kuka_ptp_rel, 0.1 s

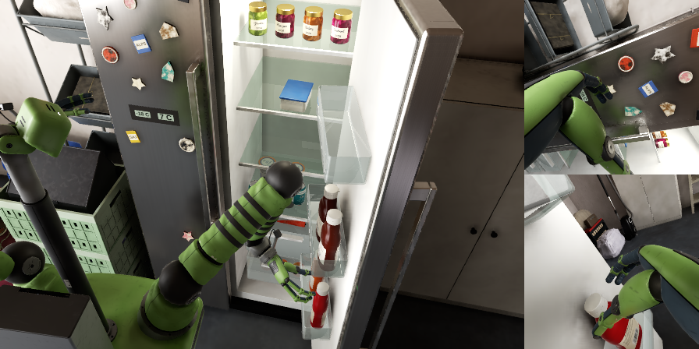R joints 38 37 7 137 91 -87 76, 267 -595 946, 7 -86 -50, -100 -8 0, 75, tips 15 -1 148, 25 87 146, 6 92 144. L joints -20 -38 10 138 -39 4 132, 387 96 1511, 46 -88 10, -87 -43 25, 118, tips 15 27 141, 23 -110 144, 6 -110 144. Torso joints 541. Camera -575 -543 2161, 74 10 -66, 14 -99 1

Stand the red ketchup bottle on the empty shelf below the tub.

R: PTP_REL {A1 0.01, A2 2.02, A3 -0.50, A4 -0.56, A5 -0.60, A6 0.19, A7 1.45}
R: GRIP(100.1)
R: SET_thumb({thumb_x -0.7, thumb_y -2.2, thumb_z -0.5})
